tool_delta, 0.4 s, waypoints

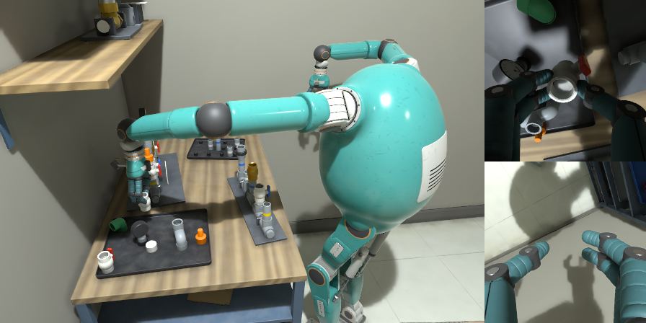R 336 541 1484, -1 100 0, -95 -1 30, 38, tips 0 -28 145, 12 27 147, -12 27 146. L -339 623 894, 0 100 0, 15 0 99, 22, tips 0 19 144, 12 -21 146, -12 -20 147. Base. Camera 745, -1 49 87, 100 3 0

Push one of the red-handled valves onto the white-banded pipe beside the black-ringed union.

R500500500500500500499t500501500i500500500m500500500 L420555443499500556486t500472485i500525489m500526489
